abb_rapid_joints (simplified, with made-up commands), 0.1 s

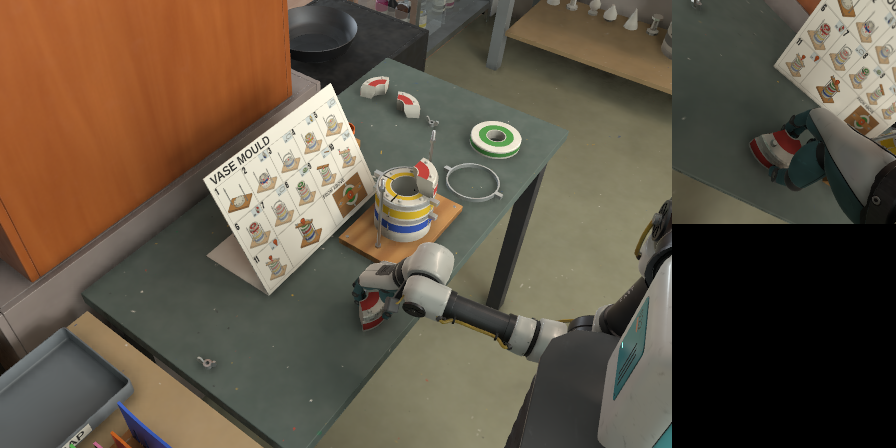R joints 3 3 94 -7 -61 17, 467 -274 31, 0 0 -100, 97 -25 0, 40, tips 15 19 124, 24 74 125, 6 74 125, -10 41 61, -21 40 56. Torso joints 444. Base. Camera 232 524 1148, 26 -64 -72, -93 -38 0
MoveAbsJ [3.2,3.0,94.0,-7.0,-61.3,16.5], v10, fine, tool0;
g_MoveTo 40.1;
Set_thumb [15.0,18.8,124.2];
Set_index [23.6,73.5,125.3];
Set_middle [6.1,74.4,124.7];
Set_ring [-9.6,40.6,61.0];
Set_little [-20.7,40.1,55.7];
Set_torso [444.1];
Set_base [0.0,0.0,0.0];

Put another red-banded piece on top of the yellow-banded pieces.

MoveAbsJ [3.2,3.0,94.1,-7.0,-61.3,16.5], v10, fine, tool0;
g_MoveTo 25.3;
Set_thumb [16.2,39.0,120.1];
Set_index [23.2,62.4,123.4];
Set_middle [5.5,64.3,122.0];
Set_ring [-9.6,40.6,58.0];
Set_little [-20.7,40.1,53.7];
Set_base [0.0,0.1,0.0];
